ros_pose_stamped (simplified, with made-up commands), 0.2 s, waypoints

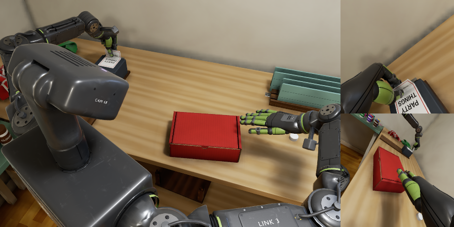R 545 -194 899, -1 18 -98, -9 98 18, 30, tips 55 104 74, 26 144 96, 4 154 102, -17 144 99, -40 123 85. L 540 575 909, 0 0 -100, -92 -39 0, 0, tips 16 -37 125, 24 -51 126, 6 -52 125, -10 -40 66, -21 -40 59. Base. Camera -91 -365 1618, 51 48 -71, 67 -74 -2
right_pose: {position: {x: 0.5449, y: -0.1945, z: 0.8992}, orientation: {x: 0.043, y: -0.995, z: -0.088, w: 0.003}}
right_gripper: {position: 0.0297}
right_thumb: {thumb_x: 0.0555, thumb_y: 0.1040, thumb_z: 0.0744}
right_index: {index_x: 0.0265, index_y: 0.1438, index_z: 0.0964}
right_middle: {middle_x: 0.0040, middle_y: 0.1536, middle_z: 0.1022}
right_ring: {ring_x: -0.0173, ring_y: 0.1441, ring_z: 0.0990}
right_little: {little_x: -0.0397, little_y: 0.1227, little_z: 0.0848}
left_pose: {position: {x: 0.5405, y: 0.5747, z: 0.9093}, orientation: {x: 0.832, y: -0.554, z: -0.002, w: 0.000}}
left_gripper: {position: 0.0000}
left_thumb: {thumb_x: 0.0155, thumb_y: -0.0370, thumb_z: 0.1247}
left_index: {index_x: 0.0240, index_y: -0.0513, index_z: 0.1261}
left_middle: {middle_x: 0.0058, middle_y: -0.0517, middle_z: 0.1255}
left_ring: {ring_x: -0.0095, ring_y: -0.0399, ring_z: 0.0655}
left_little: {little_x: -0.0211, little_y: -0.0395, little_z: 0.0592}
base: {forward: 0.0000, left: 0.0000, turn_left: 0.000}

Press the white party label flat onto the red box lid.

right_pose: {position: {x: 0.5449, y: -0.1944, z: 0.8992}, orientation: {x: 0.043, y: -0.995, z: -0.089, w: 0.003}}
right_gripper: {position: 0.0304}
right_thumb: {thumb_x: 0.0556, thumb_y: 0.1034, thumb_z: 0.0743}
right_index: {index_x: 0.0264, index_y: 0.1437, index_z: 0.0956}
right_middle: {middle_x: 0.0038, middle_y: 0.1558, middle_z: 0.0992}
right_ring: {ring_x: -0.0174, ring_y: 0.1450, ring_z: 0.0973}
right_little: {little_x: -0.0398, little_y: 0.1227, little_z: 0.0847}
left_pose: {position: {x: 0.5371, y: 0.5730, z: 0.9226}, orientation: {x: 0.832, y: -0.554, z: -0.003, w: 0.004}}
left_thumb: {thumb_x: 0.0168, thumb_y: -0.0504, thumb_z: 0.1198}
left_index: {index_x: 0.0218, index_y: -0.0418, index_z: 0.1226}
left_middle: {middle_x: 0.0059, middle_y: -0.0450, middle_z: 0.1218}
left_ring: {ring_x: -0.0095, ring_y: -0.0404, ring_z: 0.0630}
left_little: {little_x: -0.0211, little_y: -0.0395, little_z: 0.0572}
base: {forward: -0.0007, left: -0.0003, turn_left: 0.000}
